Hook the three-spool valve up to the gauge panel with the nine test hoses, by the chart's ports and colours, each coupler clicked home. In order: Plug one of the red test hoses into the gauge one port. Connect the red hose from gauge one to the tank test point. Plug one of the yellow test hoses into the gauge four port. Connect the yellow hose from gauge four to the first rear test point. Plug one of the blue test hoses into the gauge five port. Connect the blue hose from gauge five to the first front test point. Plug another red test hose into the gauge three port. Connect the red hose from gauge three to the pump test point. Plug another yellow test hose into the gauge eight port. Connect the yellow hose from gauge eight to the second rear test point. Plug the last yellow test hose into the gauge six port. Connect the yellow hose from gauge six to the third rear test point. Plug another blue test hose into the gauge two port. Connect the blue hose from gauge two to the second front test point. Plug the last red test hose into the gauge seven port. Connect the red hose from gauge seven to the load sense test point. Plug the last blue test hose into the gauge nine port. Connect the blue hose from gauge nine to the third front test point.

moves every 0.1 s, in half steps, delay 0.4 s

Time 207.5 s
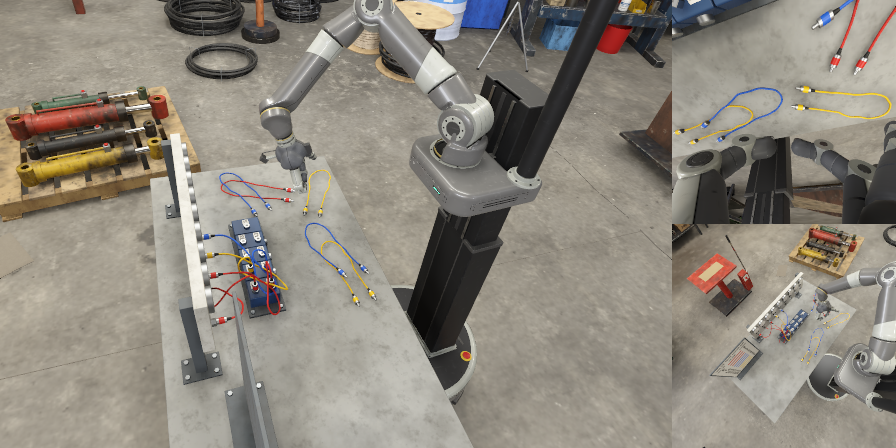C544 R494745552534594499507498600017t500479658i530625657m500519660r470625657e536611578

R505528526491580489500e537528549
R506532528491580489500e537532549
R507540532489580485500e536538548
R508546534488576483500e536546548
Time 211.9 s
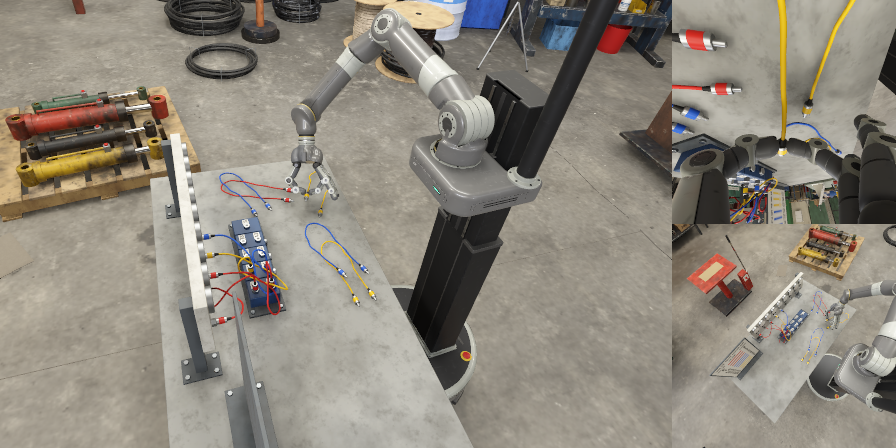C544 R497769568508584447599486493008t500482658i530599675m500513661r470599675e553634606

Ri500497501r500497501
R490488498r500496502
R475466493500498500500
R455458487500480500500
R437466480502450499500e428516455
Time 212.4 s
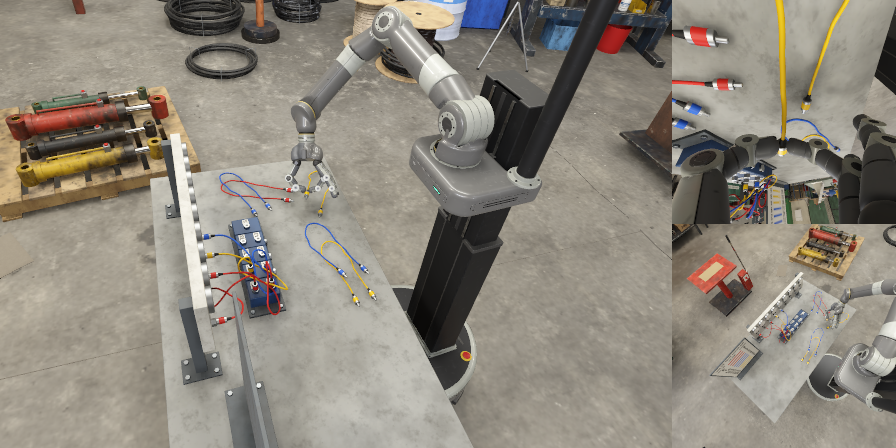C544 R496767568508584446599486493008t500482658i530598675m500513661r470598675e554632606

R431478477501428497500t500511493m500484491
R441486480501418497500t500513491m500481488
R454488481500414500500t500515490m500478486
R462488482502412499500t500517489m500476484e419530413
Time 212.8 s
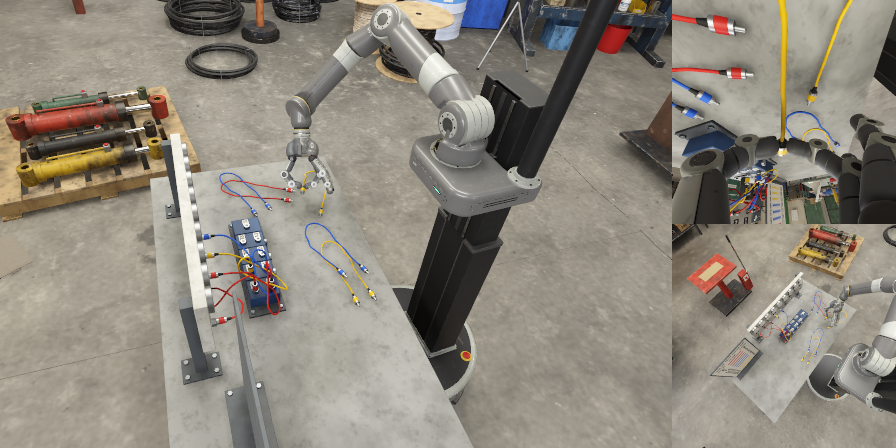C544 R491761567511584447599487499008t500482658i530595676m500513661r470595677e550630602

R464490483502412499500t500518487m500473481e429526413
R464492483502412499500t500519487m500472480e439516409
R467494484502412499500e447508408
R467490484503412501500e460496417
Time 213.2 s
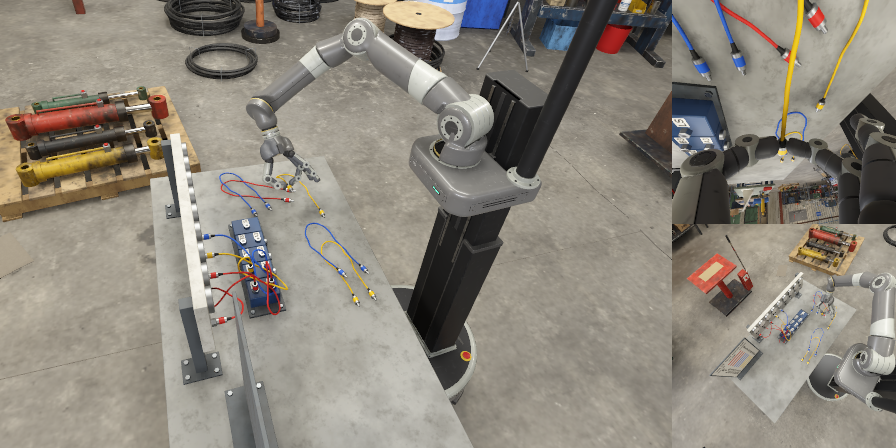C544 R479757563539584462583486555008t500482658i530595676m500513661r470594677e530637587

R467490484503414501500e470488426
R469490485503414501500e480476434
R471492484503412501500e489468444
R469490485503412501500e498460455
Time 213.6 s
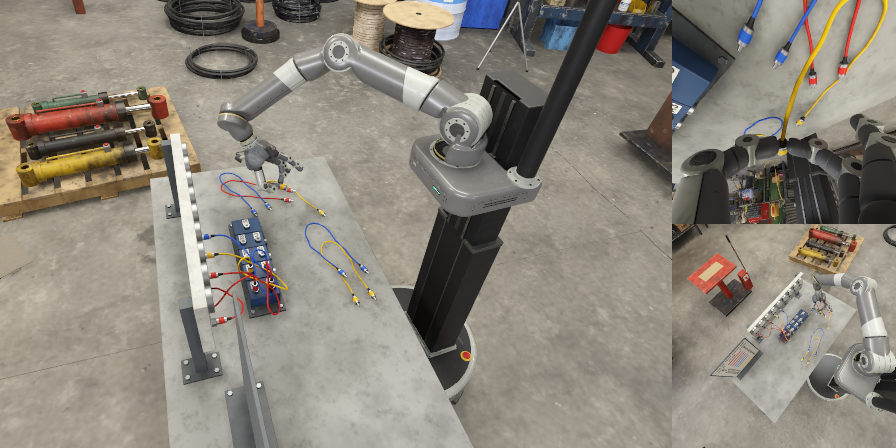C544 R471755560554584494532486594008t500482658i530595676m500513661r470594677e516641568

R470490487503414501500e503458466
R472490486501414502500e509452476
R473490488501414502500e514450487
R473488488501414502500e520446496
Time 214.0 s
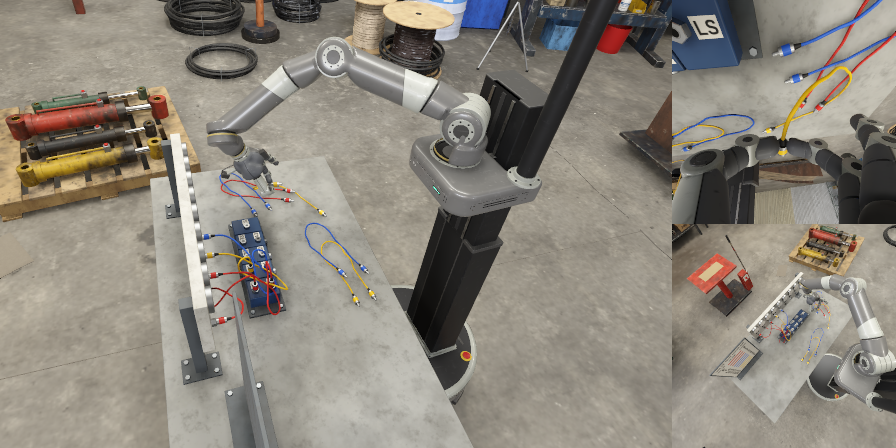C544 R464753558545585529468485593008t500482658i530595676m500513661r470594677e512636554

R473488488499414503500e524446505
R474490490498416501500e527450512
R473490494498416501500e528454520
R473490494499416503500e532456530
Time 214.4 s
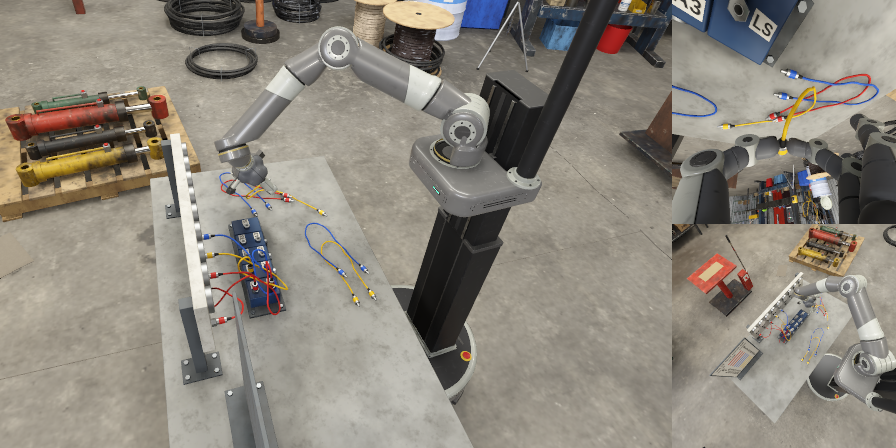C544 R457751555517584551417484554008t500482658i530595676m500513661r470594677e513626549

R473490494499416503500e536462537
R472490495498414501500e537470545
R471490498498414501500e538476551
R469490498496416502500e535482555
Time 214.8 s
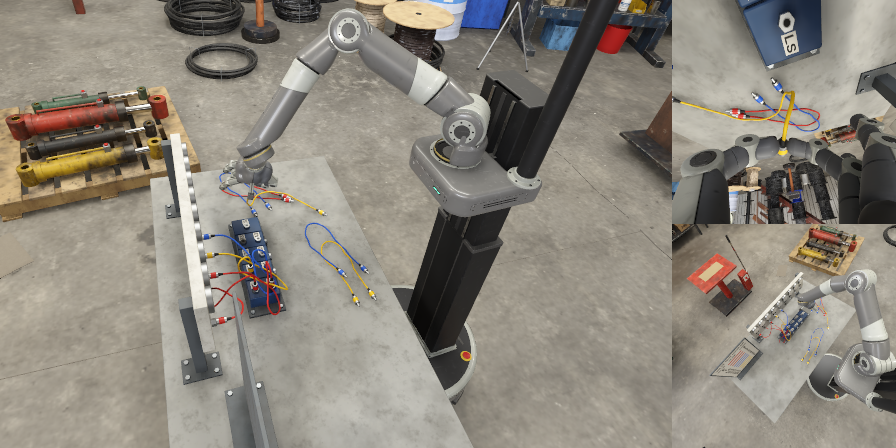C544 R450748553482585550402484492008t500482658i530595676m500513661r470594677e519615551

R469490498496420500500e530492550
R470490500497424499500e522496536
R472494501498428501500e507494506
R469494498496438502500e485492461
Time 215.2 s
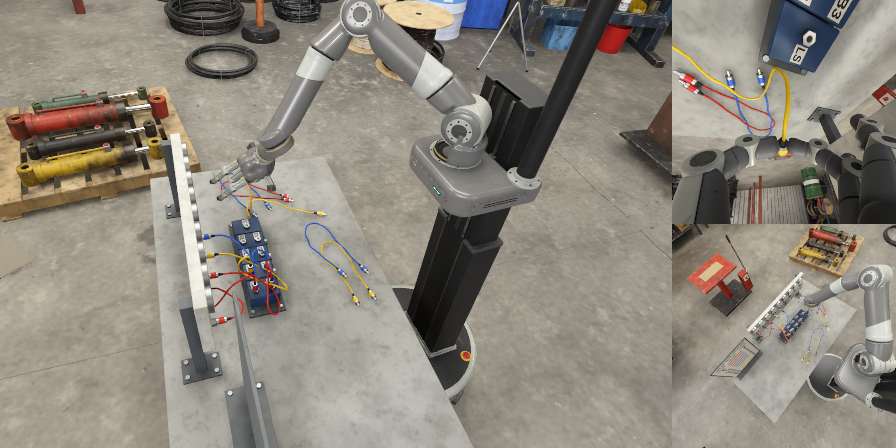C544 R443746551455585528428484433008t500482658i530595676m500513661r470594677e527609559

R465492495496448502500e475498443
R465492495498452501500e475510457
R457500492498452501500e467532473
R443512485499452498500e458554483
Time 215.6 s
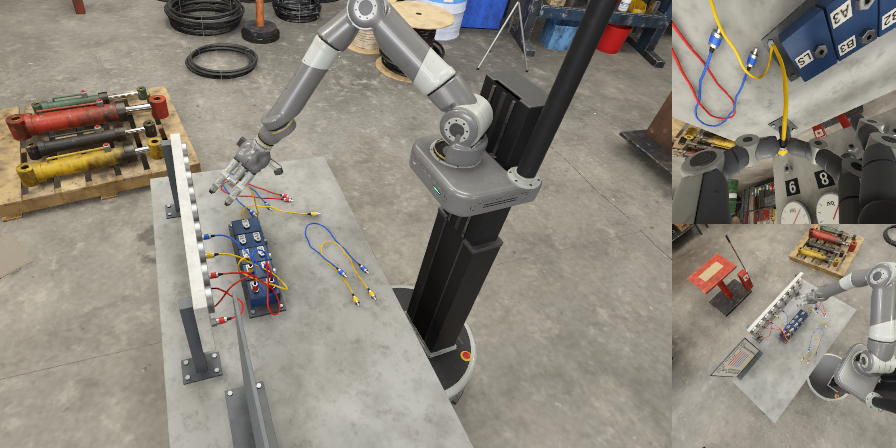C544 R437745549448585498477484404008t500482658i530595676m500513661r470594677e530606565

R448520481500466500500e464554487
R465520485e476538491
R483510490t500519486i500499500m500473481e489520494
R492502497t500517487m500475484e495508498
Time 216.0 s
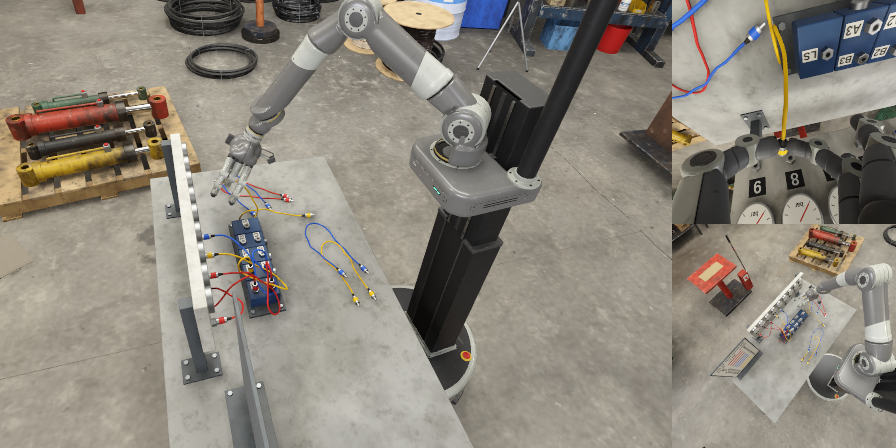C544 R429744547453585476516482403008t500482658i530595676m500513661r470594677e524609555

Rt500514490i500497501m500480488r500497501e498502501
R497502499t500511492i500495502m500485492r500496501
Rt500509494i500498501m500487493r500497501
Ri500501500r500501500
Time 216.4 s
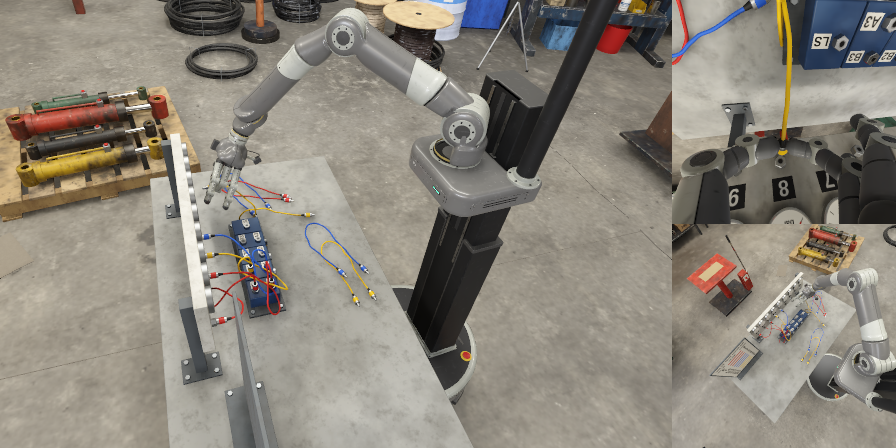C544 R421747544457585469531482407008t500482658i530595676m500513661r470594677e518618552

hold
hold
R492498501505488507500i500501499r500501499
R485496500509480511500
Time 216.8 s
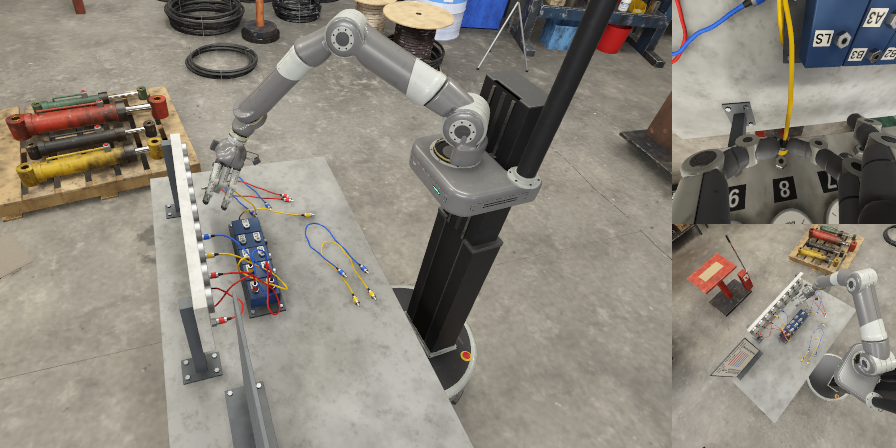C544 R420748544457585470530482406008t500483657i530591678m500514661r470591678e518618552

R482496499506486508500t500510494i500501499m500485491r500501499
R483498496t500512493m500482489
R487500495t500511493
R489500496t500509494i500499501m500486492r500499500
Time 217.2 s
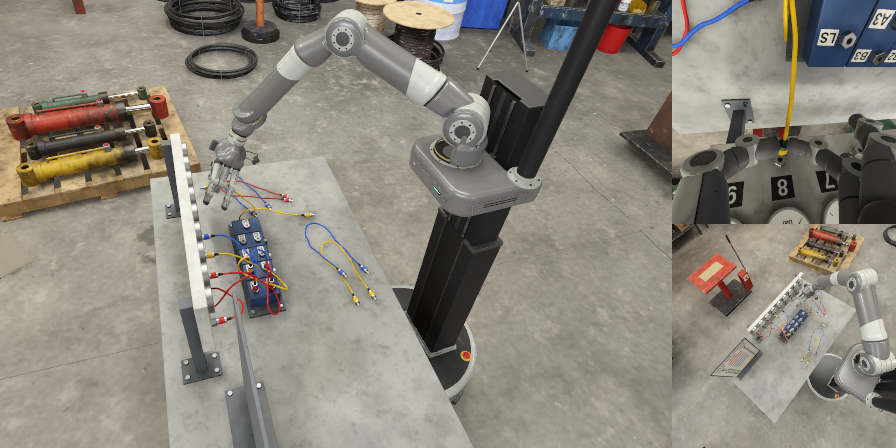C544 R419748544456584469536485408008t500483657i530593677m500514661r470593677e518619553

R492500497i500500501r500500501
R492500497r500501500
R492498497r500501500
R492498497
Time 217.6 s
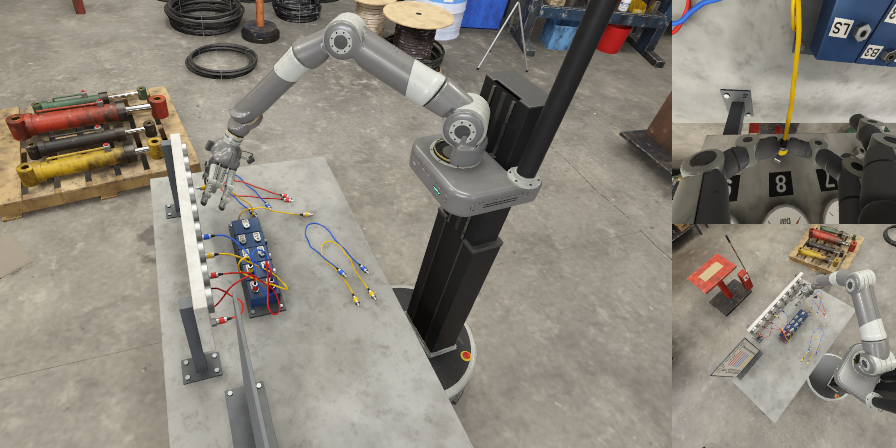C544 R415747543455584469540488409008t500483657i530594676m500514661r470594676e517621553

R494500496
R492500497
R489500496t500510494i500500499m500483490
R489498496t500512493m500480487
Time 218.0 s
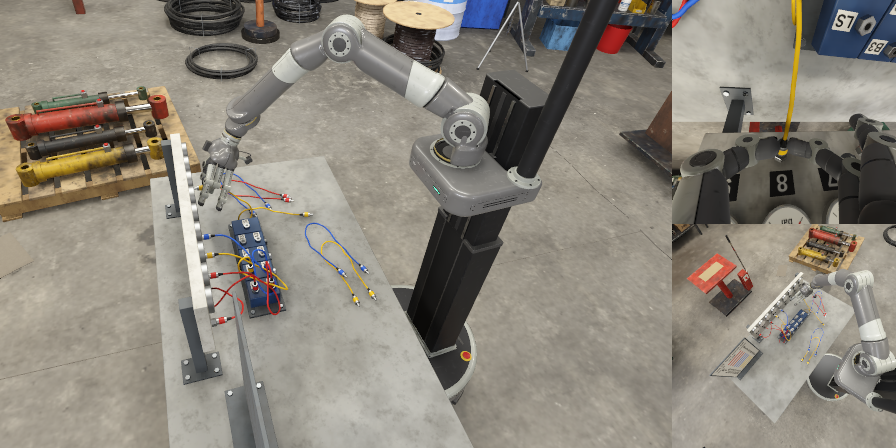C544 R414747542455584469540488409008t500483657i530594677m500514662r470594677e516622552

Rt500514492m500477485
R495500498t500515490i500501500m500474482
Rt500517489m500472480
Rt500518488m500470478
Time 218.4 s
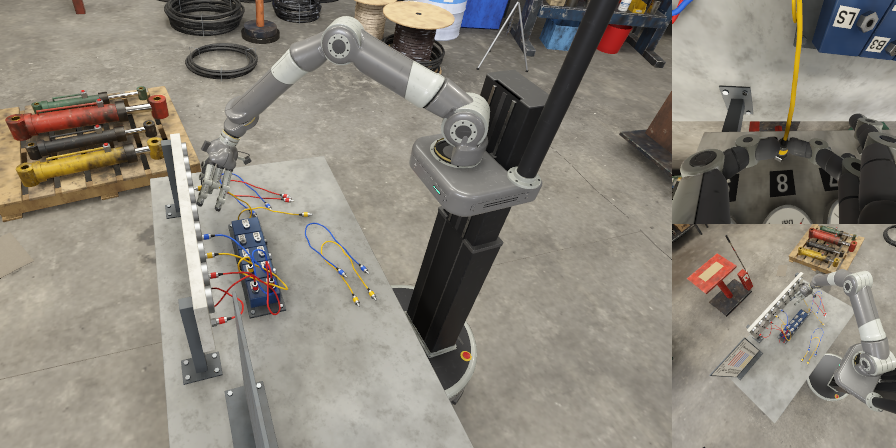C544 R413747542455584469540488409008t500483657i530594677m500514662r470594677e515623551

Rt500514492m500477485
R497500499t500505498m500491496
R502500499t500499500m500501500
R503500501t500498500m500502500
R504500500t500497500m500504500
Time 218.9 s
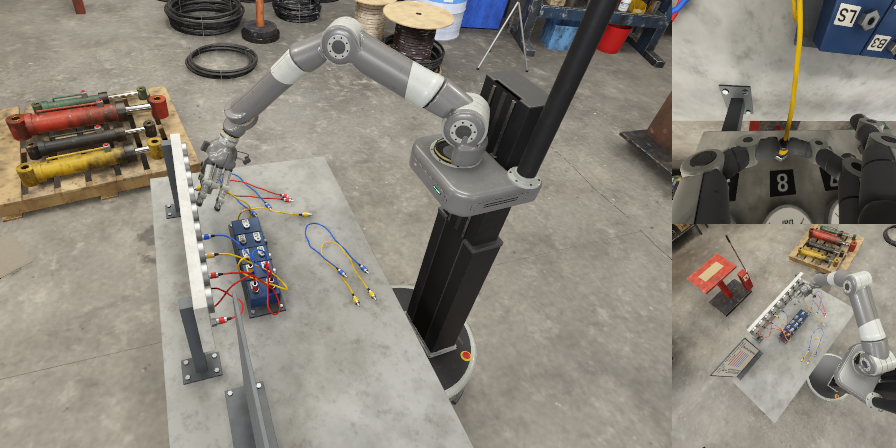C544 R413747542455584469540488409008t500483657i530595676m500514662r470594677e515623551

R506506498497508493500t500497500m500503500
R504512494494516487500t500499500i500514493m500503499r500514493
R502510495496512491500i500517491m500501499r500517491
Ri500517490m500500499r500517490
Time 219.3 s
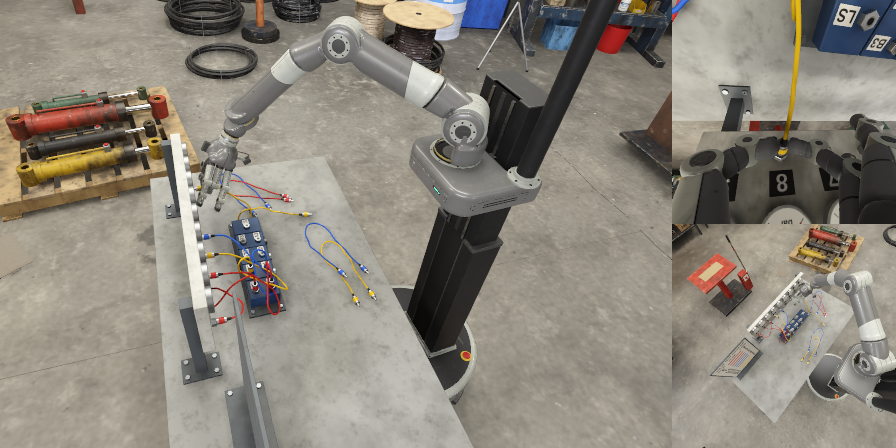C544 R413748542455584469540488409010t500482657i530595676m500515662r470594677e516623551

Rt500501501i500513491r500513491
Rt500504501i500515488m500495499r500515488
Rt500505501m500494500r500512490
hold
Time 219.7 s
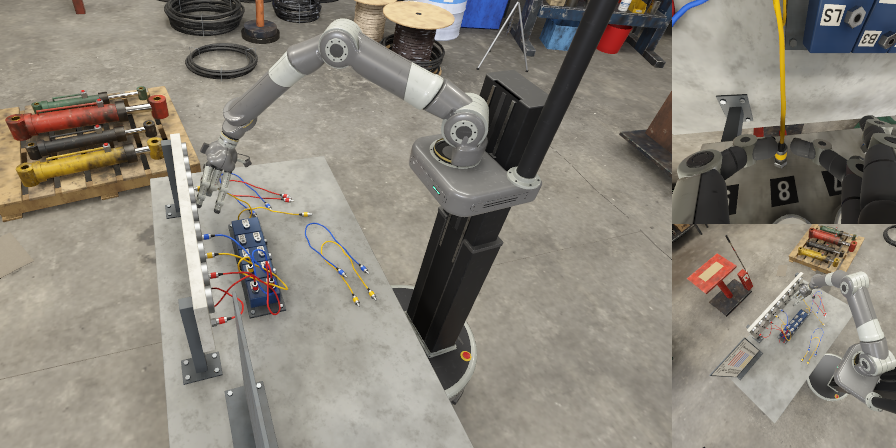C544 R413749541458585470532483407014t500480657i530608670m500518661r470607670e514623548

Rt500499500m500495500
Rt500500499m500499499
Rt500507495i500497503m500488493r500497503
Rt500515491i500494505m500479486r500494505
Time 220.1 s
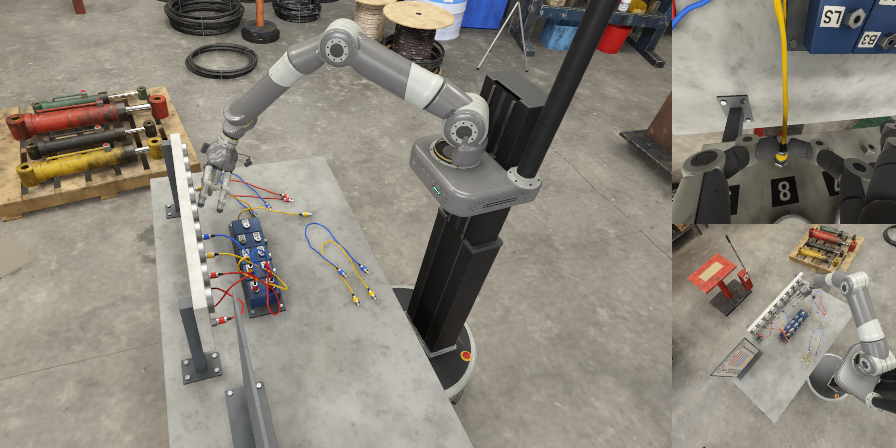C544 R414749541458586470532483407007t500483658i530623659m500513660r470623659e514623548

Rt500519487i500493506m500472479r500493506
Rt500519488i500492506m500473480r500492506
R495498498i500492506m500473480r500492506
R491496495i500492506r500492506
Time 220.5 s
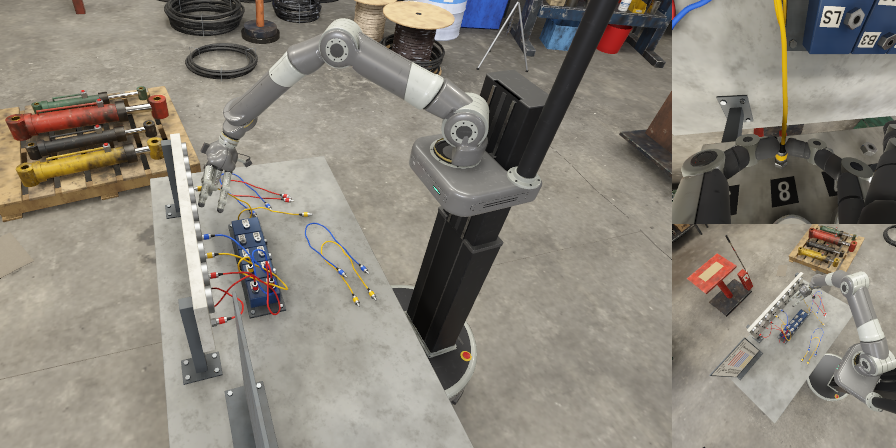C544 R414749541458586470532483407005t500483658i530623658m500511660r470623658e514623548

R487494495t500518489i500492505r500492505
R482494495i500492505r500492505
R482494493i500492505r500492505
R479494492i500492505r500492505e499506503
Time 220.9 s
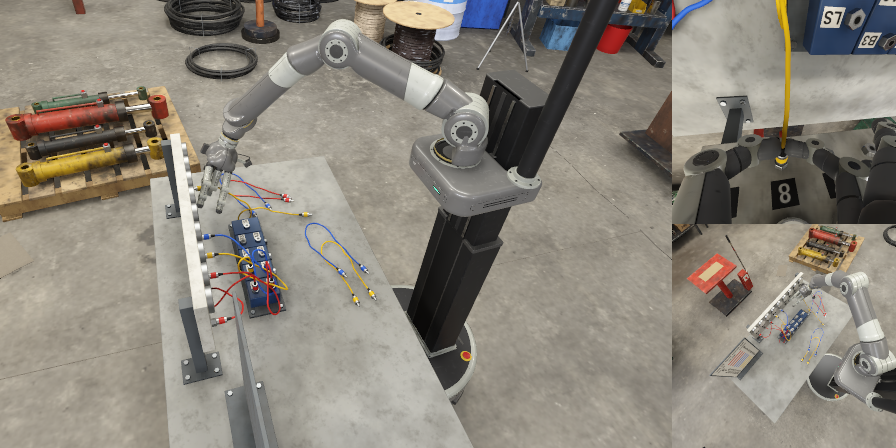C544 R414750541458586470532483407001t500486657i530614665m500509659r470614665e514624547

R476492491i500492505r500492504e497508499
Ri500494503r500493504
R483492492
Rr500496502
